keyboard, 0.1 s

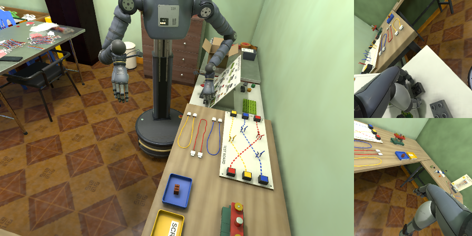R -225 584 821, 0 100 0, 18 0 -98, 96, tips 15 -12 123, 21 106 124, 4 106 125, -13 107 122, -28 104 102. L 264 817 1118, 15 99 4, 19 -7 98, 27, tips 15 -18 125, 15 -76 126, 6 -44 74, -10 -40 66, -21 -39 59. Base. Camera 845, 4 67 74, 100 -7 0

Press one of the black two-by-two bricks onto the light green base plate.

L> f2 x1
